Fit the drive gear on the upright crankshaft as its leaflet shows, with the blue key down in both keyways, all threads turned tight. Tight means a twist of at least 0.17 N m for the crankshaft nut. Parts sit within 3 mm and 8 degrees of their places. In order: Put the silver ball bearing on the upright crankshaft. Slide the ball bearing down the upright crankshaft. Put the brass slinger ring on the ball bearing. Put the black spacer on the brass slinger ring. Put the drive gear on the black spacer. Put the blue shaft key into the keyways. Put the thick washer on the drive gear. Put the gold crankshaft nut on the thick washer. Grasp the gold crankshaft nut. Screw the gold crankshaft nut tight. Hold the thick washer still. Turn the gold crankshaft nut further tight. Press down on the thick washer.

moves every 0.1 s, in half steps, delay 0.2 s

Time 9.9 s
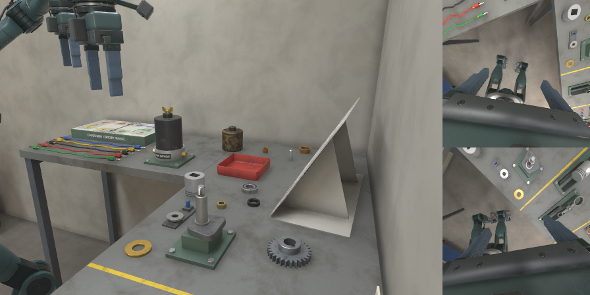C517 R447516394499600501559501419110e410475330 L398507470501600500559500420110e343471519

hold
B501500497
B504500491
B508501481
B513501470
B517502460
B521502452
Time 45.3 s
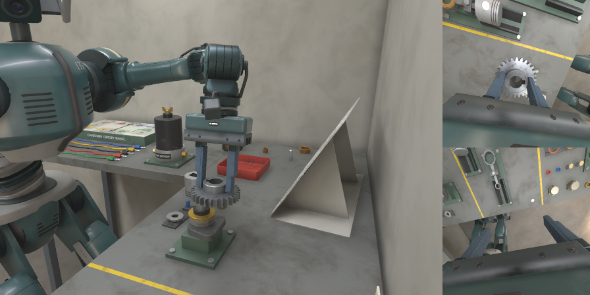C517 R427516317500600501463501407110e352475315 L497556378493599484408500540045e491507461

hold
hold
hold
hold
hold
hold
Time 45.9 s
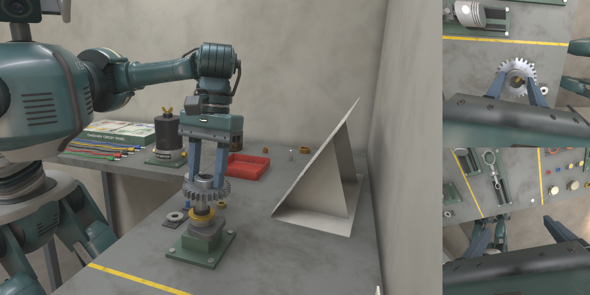C517 R427516317500600501463501407110e352475315 L494556381491599486415500553045e492507464

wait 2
L493496521
L489498541
L486498554
L486502552e507498552
L487512541e505502544
L492524529501502502500e503508532
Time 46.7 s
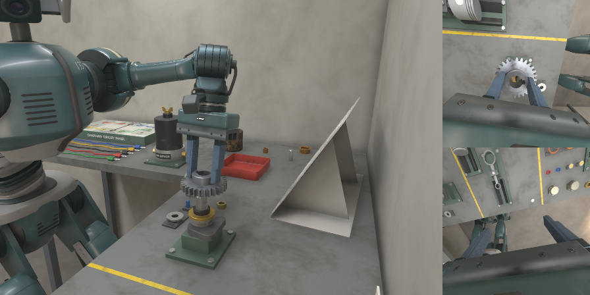C517 R427516317500600501463501407110e352475315 L492556388491599486415500553045e493508471

L496530516e503514516
L499528504e502512506
L498522501
L500514500
L500506500
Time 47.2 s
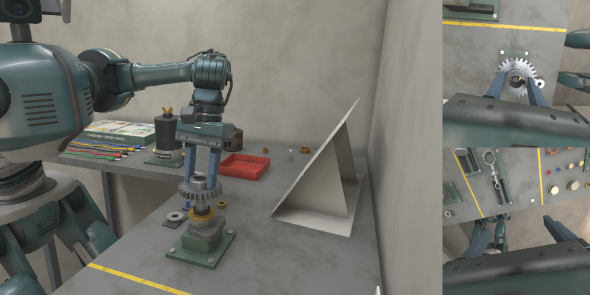C517 R427516317500600501463501407110e352475315 L490563395490598486415499553045e494510478

hold
hold
L498494501
L498496501
L498506501
L498520501
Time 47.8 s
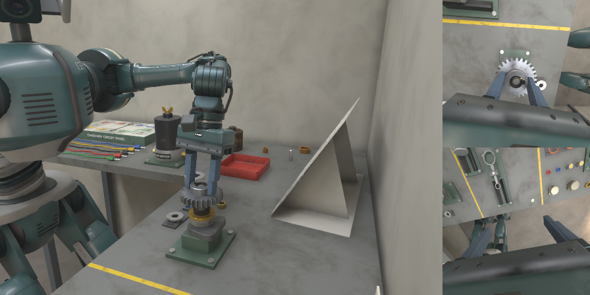C517 R427516317500600501463501407110e352475315 L490566394490599486415500553045e494511478

L498526501
L496524501
L496512501
hold
hold
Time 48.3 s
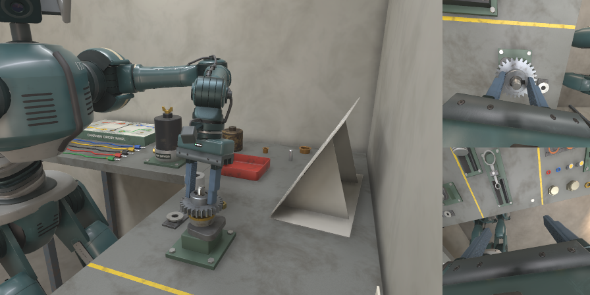C517 R427516317500600501463501407110e352475315 L490572394491599486415500553045e495514478

L498502501501500502512
hold
hold
L500500500500500500500
hold
hold
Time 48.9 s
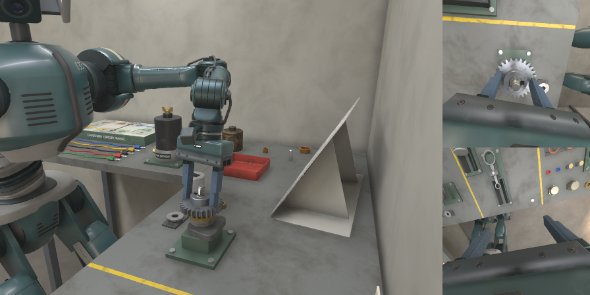C517 R427516317500600501463501407110e352475315 L490572394491599486415500553057e495515478

L501484502
L501460502
L510454514502498499500
L528470540504498499500
L542496565505496496500e499492554
